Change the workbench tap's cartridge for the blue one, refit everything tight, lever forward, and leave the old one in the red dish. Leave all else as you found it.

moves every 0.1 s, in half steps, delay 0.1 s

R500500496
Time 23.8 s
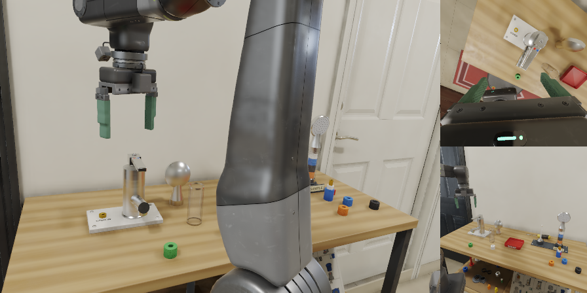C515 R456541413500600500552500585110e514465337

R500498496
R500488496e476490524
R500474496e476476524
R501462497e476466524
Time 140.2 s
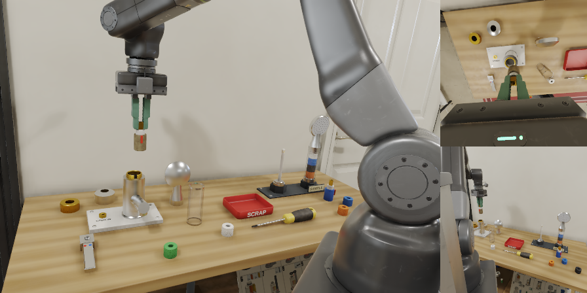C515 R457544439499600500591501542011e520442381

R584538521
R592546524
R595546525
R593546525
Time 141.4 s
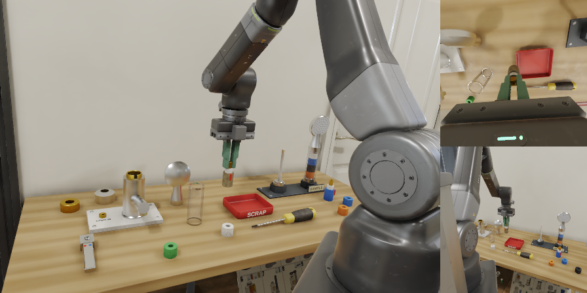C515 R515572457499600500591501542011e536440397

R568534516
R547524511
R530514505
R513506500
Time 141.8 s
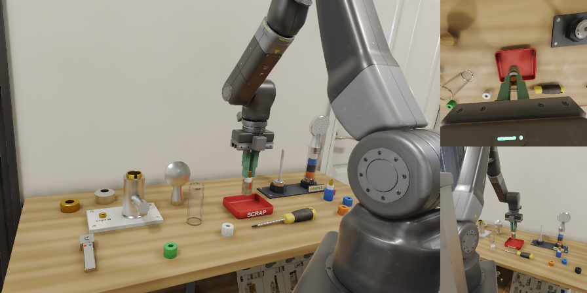C515 R527578461500600500591500542011e540443404

hold
hold
hold
R501504497
R501508497
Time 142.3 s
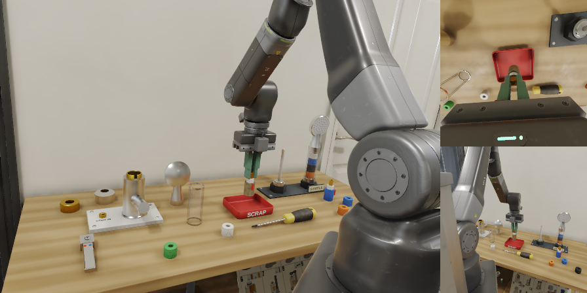C515 R528578462500600500591500542011e541443405

R501514497
R501520497
R501526497
R500528496
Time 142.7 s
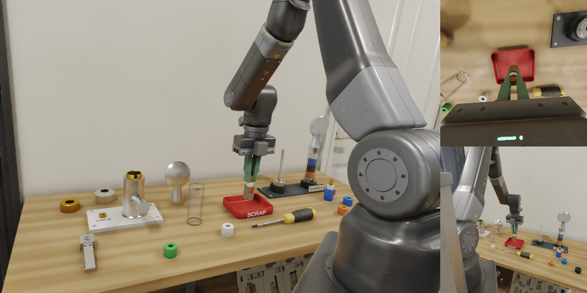C515 R528582462500600500591500542011e539445407

R500528496
R501524497
R501520497
R501516497
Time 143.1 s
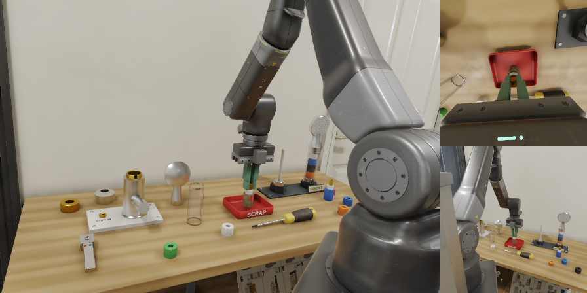C515 R528587462500600500591500542011e537448411

R501510497
R501506497
hold
hold
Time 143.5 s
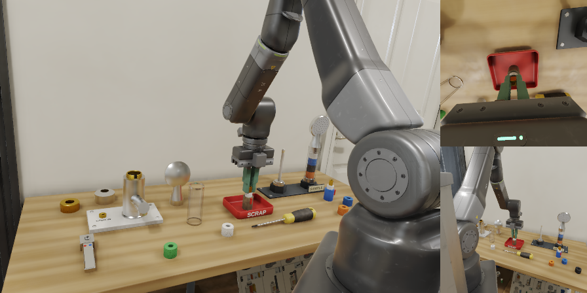C515 R528589462500600500591500542011e537449412

R500502496500500500519
hold
hold
hold
hold
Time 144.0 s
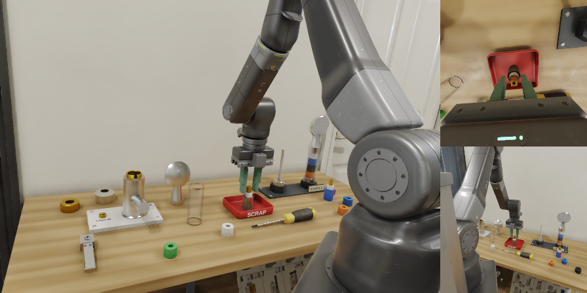C515 R528589462500600500591500542030e536449412

hold
R501494497
R501486497
R504476498501500502500
R509468500501498502508
R526470507504492503500
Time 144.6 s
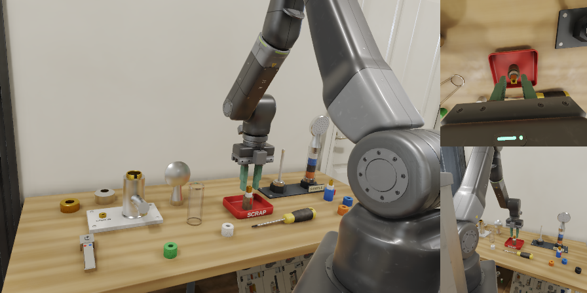C515 R529587462500600500591500542030e538448410

R545480517506486503500
R569488527510478506500
R586494534513472507500
R597496537514470509500
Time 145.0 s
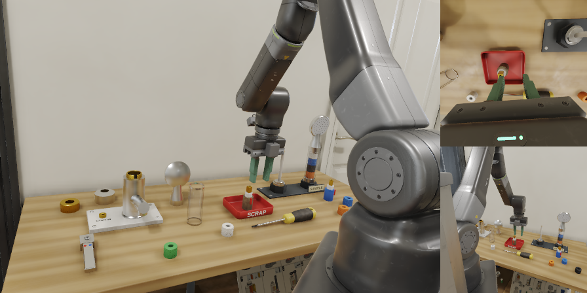C515 R538582466496600504586501551038e545444409

R600496540515468510500
R603496540515466510500
R603496540515466510500
R602494539513466511500
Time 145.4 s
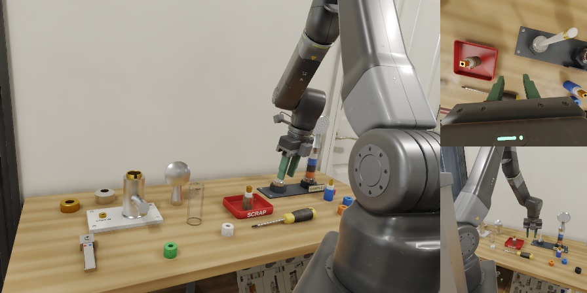C515 R559581475487598513572501570038e560444413

R601494537511466512500
R601496537509464513500
R598496536510466515500
R589496532509470513500
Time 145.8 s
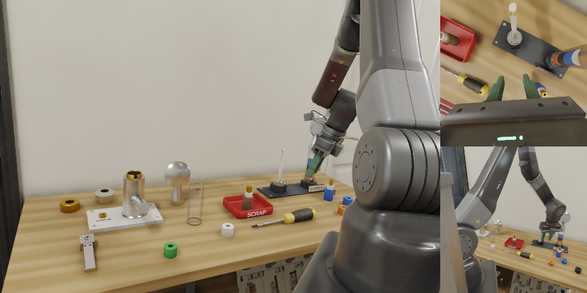C515 R581579484474595515552501585038e577448419

R575496526506474511500
R552496517504482507500
R532498510503488505500
R514500501
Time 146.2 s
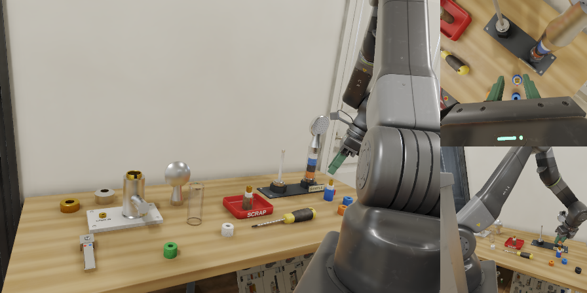C515 R597578490463592514535500594038e590454423

R505502497
hold
hold
R501504497500502500500
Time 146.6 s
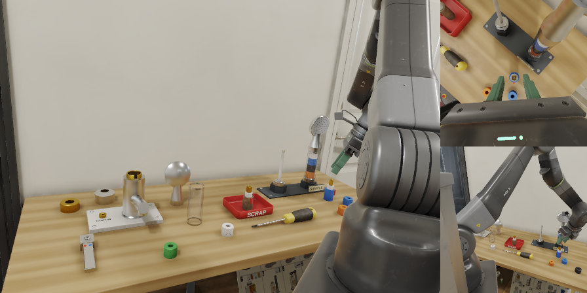C515 R599578491461591513533500595038e591455424

R499510498500506500500
R499518498500510500500
R498524496500512500500
R498528496500512500500
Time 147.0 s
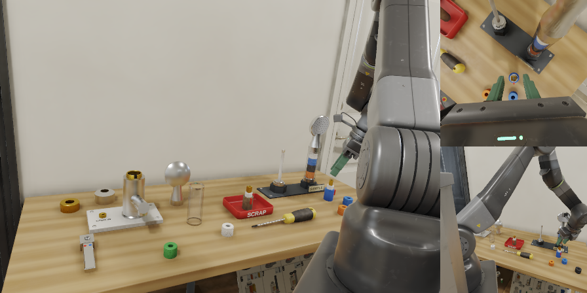C515 R598581491462591515537500593038e591455425

R498530496502510499500
R501530497
R501526497
R501520497
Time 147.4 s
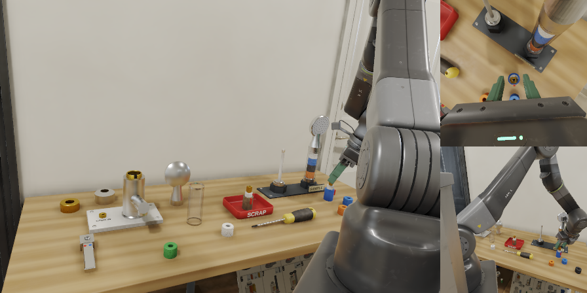C515 R598587491464591518543500590038e592458427

R501512497
R501506497
hold
R500500496500500500462
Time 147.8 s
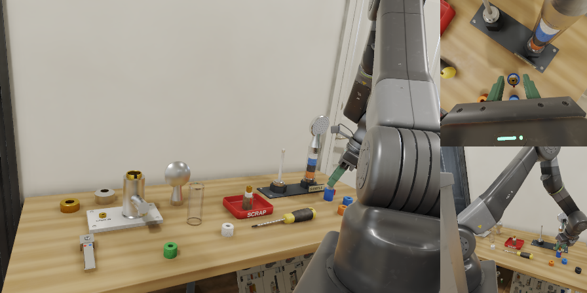C515 R598589491464591518543500590038e592459429

hold
hold
hold
hold
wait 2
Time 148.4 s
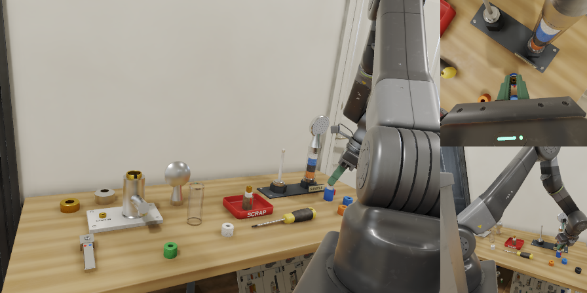C515 R598589491464591518543500590011e592459429

hold
R492498493501502502500
R478492489501504502500
R454484481500506500500
R434478474500508500500
R415470468500512500500
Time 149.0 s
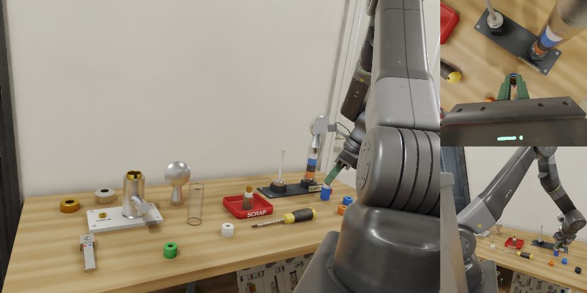C515 R593587489464591519545500589011e589457427

R406466464500512500500
R400466460500512500500
R400466460501514502500
R401466462501514502500
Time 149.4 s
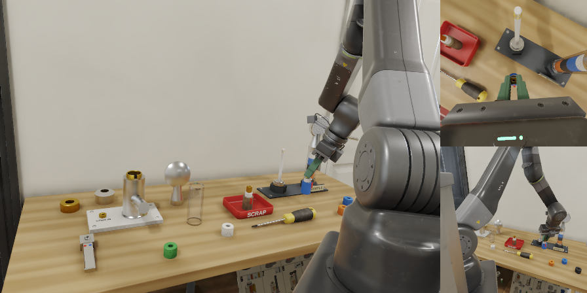C515 R573581482466592522553499585011e576447418

R401466462498514501500
R401466462498512501500
R401464462501512502500
R401464462501514502500
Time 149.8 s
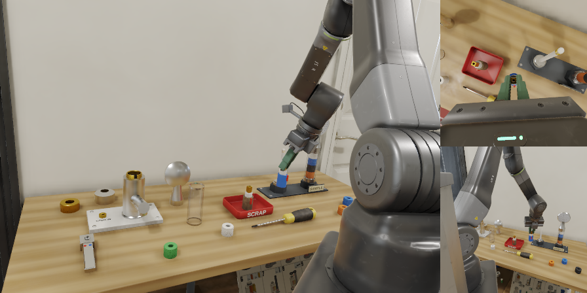C515 R551573475468592525562500579011e563439406

R401466462500514500500
R401468462500514500500
R400466460501514502500
R400466460501514502500
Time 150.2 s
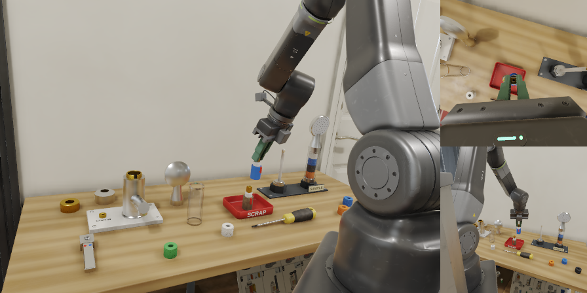C515 R530566467471592528569499572011e553434393

R401466462500514500500
R401466462500514500500
R402466461499516503500
R401466459499516503500
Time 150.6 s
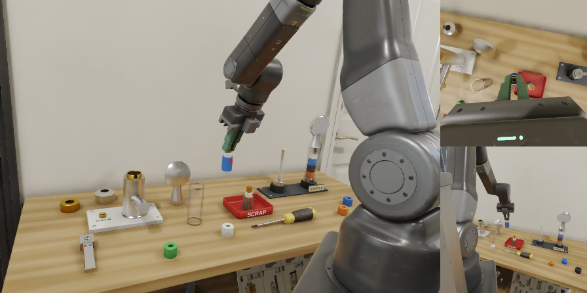C515 R508558459475592531576499565011e546432382

R401466462500514500500
R401466462500514500500
R400466460501514502500
R401466459501514502500
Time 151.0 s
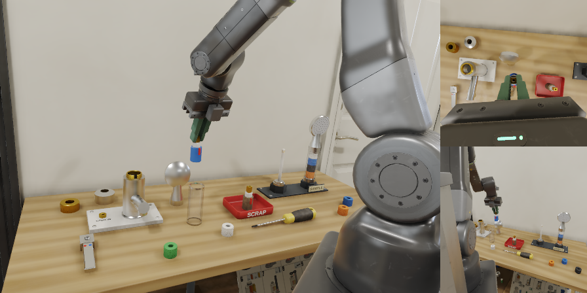C515 R486550451478592533582499557011e541432376

R401468459500514500500
R402468461498514501500
R409474465500514500500
R428492470501510502500
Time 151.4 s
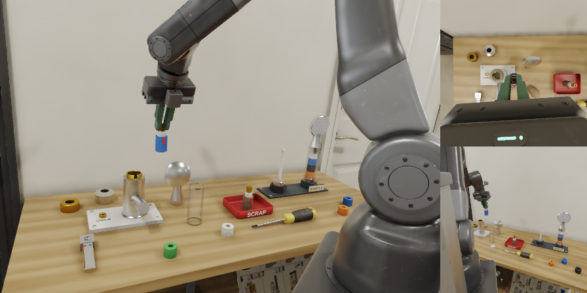C515 R465543443481592536588499548011e534433372

R447516476501506502500
R470546486501504502500
R489570492
R499564494500500500500
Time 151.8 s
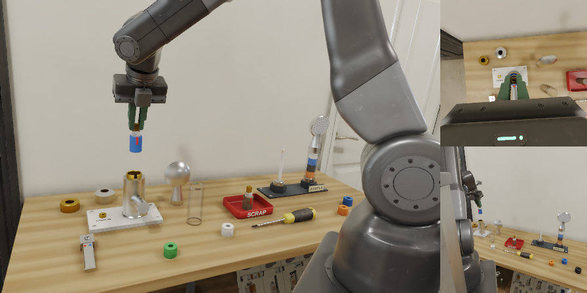C515 R452546439483591537591500542011e525437372

R502542495
R503520496
R503508496
hold
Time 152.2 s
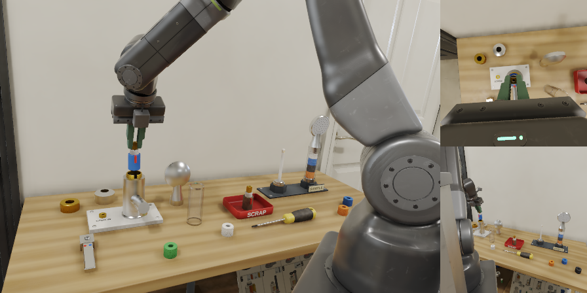C515 R452556439483591537591500542011e519440374

hold
R500502496
R502504495
R502510495
R501516493
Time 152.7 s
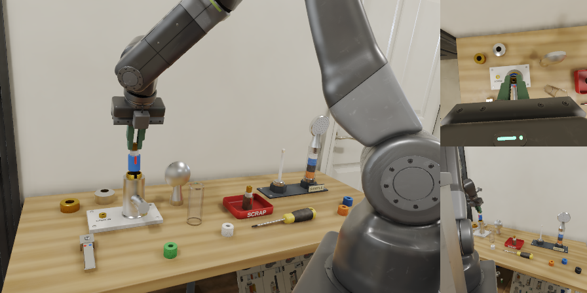C515 R452556439483591537591500542011e519440374

R502522495
R502528495
R502534495
R500532496
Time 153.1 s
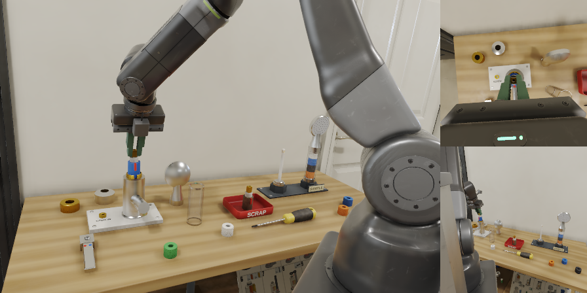C515 R452561438483591537591500542011e517442375

R503524496
R503516496
R503508496500502500500
hold
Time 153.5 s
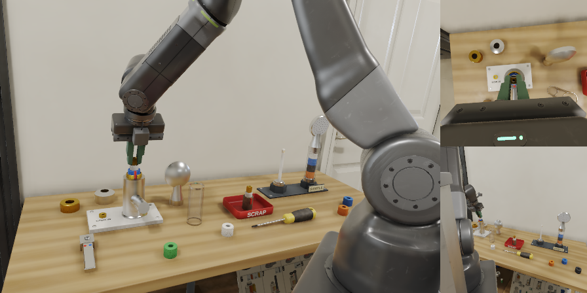C515 R452565438483591537591500542011e514444377

hold
R500504496500500500527
hold
hold
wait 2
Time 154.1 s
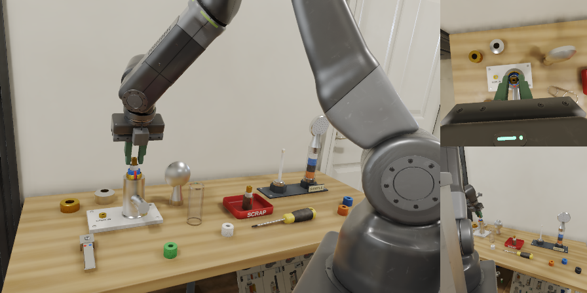C515 R452566438483591537591500542030e514444377

R503500496
hold
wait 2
R503488496
R503470496
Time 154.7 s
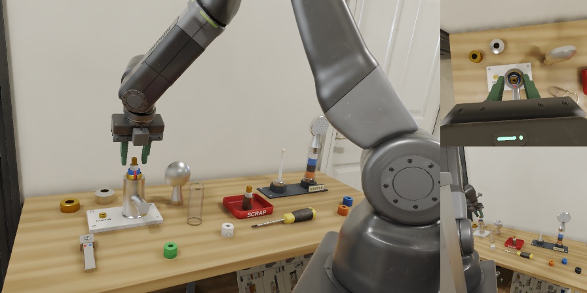C515 R452566438483592537591500542038e514444377

R502444495
R500426496500500500522
R494426497499500498500
R485444497496500497500
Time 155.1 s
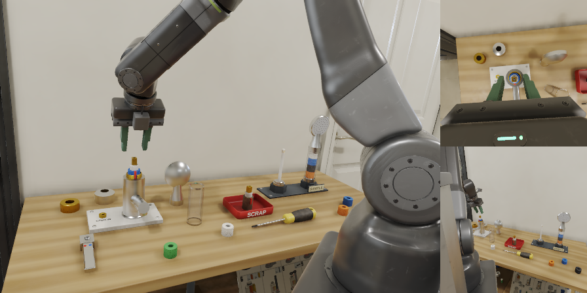C515 R452555438483592537591500542038e520440374

R470486500494500497500
R458526502490500494500
R446558504487500493500
R437572504485500492500
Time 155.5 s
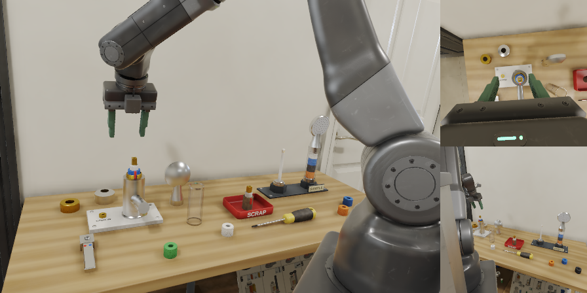C515 R446550439486594532591500542060e518441374

R435578505483500493500
R434578503483500493500
R434578503483500493500
R434578503483500493500
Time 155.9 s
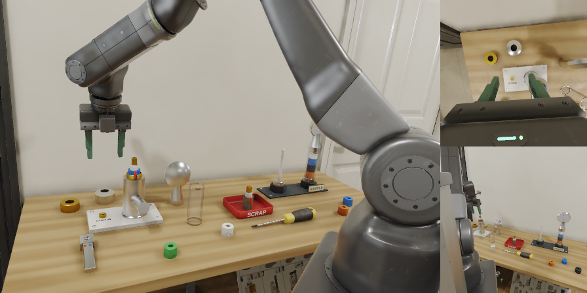C515 R432566441491598520591499542060e501455381

R435576505483500493500
R435574505483500493500
R443566503486500494500
R454556502488500495500
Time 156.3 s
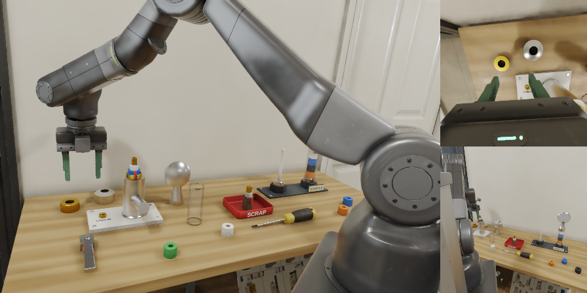C515 R417582442497600507591500542060e486476388

R470536500492500498500
R483522498
R494508497
R500504496500500500500
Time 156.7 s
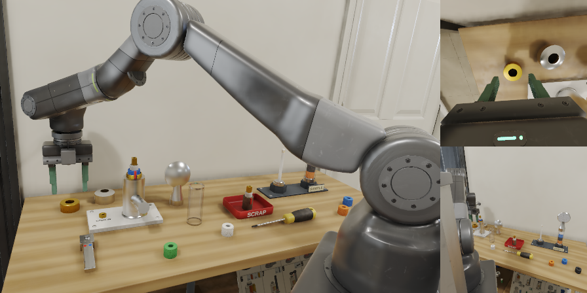C515 R409591443500600500591500542060e479489392

hold
hold
R502506499
R502514499
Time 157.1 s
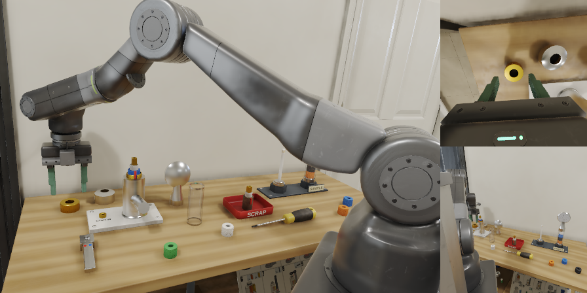C515 R409591443500600500591500542060e479490392

R501526497
R501534497
R503538496
R504538498
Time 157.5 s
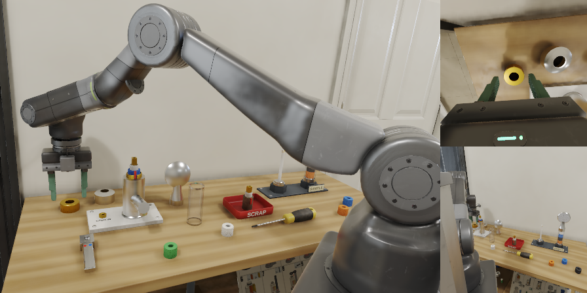C515 R409596443500600500591500542060e478493392

R503528496
R503518496
R503508496
hold
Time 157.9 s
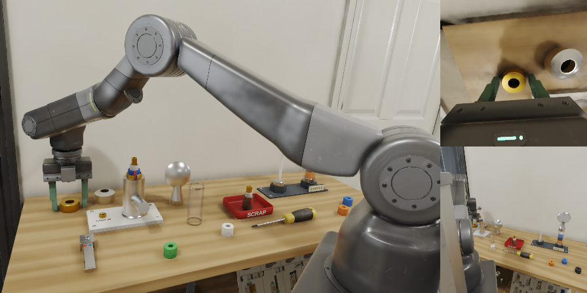C515 R409602443500600500591500542060e477497393

hold
R503500496500500500460
R503500496500500500460
R501500497500500500460
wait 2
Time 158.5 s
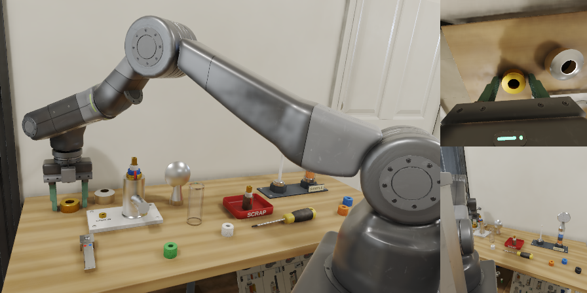C515 R409603443500600500591500542056e477497393

R503500496500500500460
R503500496500500500490
R503500496501502502490
R503500496503502501490
R503500496502500499500
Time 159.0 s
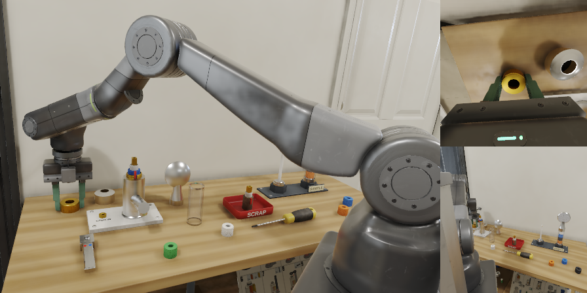C515 R409603443500600500591501542046e477497393

hold
hold
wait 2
R507494496500490500500
R513486495500476500500
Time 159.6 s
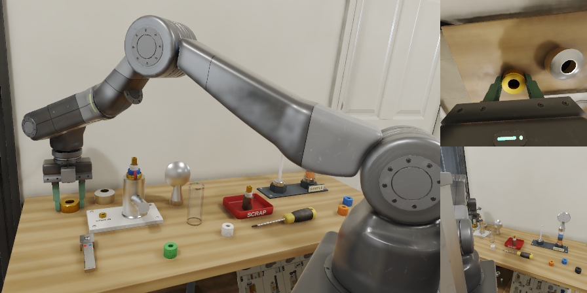C515 R409603443500600500590500543046e477497393

R524470494500456500500
R534458491500436500500
R543444491500418500500
R547438491500406500500
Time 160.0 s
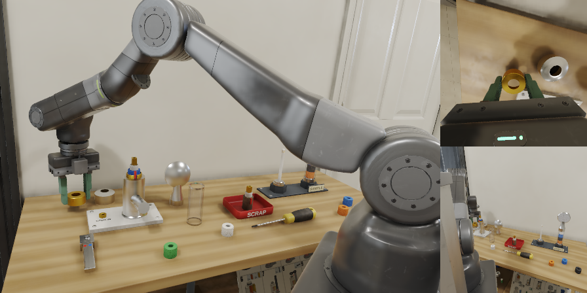C515 R414595443500600500568500574046e480489392

R552434491500400500500
R551434489502398499500
R551434489502398499500
R549434490502398499500
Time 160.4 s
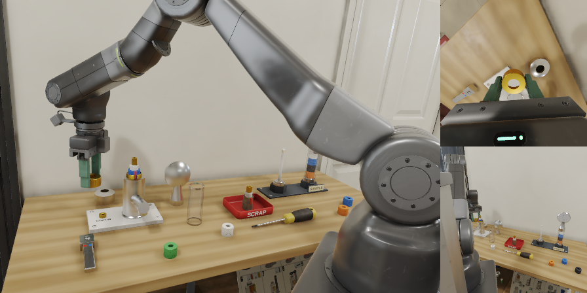C515 R425581441499600500500500600046e488473390

R550434492499398498500
R550434492499398498500
R551434489500398500500
R551434489502398499500
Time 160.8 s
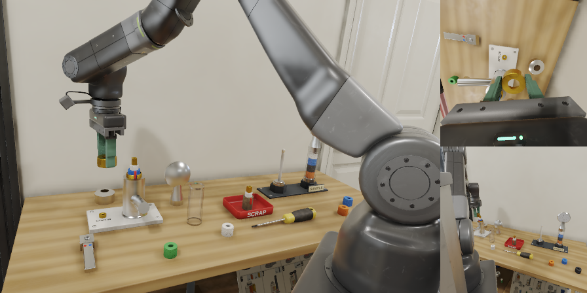C515 R436567440500600500431500573046e498460388

R551434489502398499500
R549436490500400500500
R546440489500406500500
R541452492502416499500
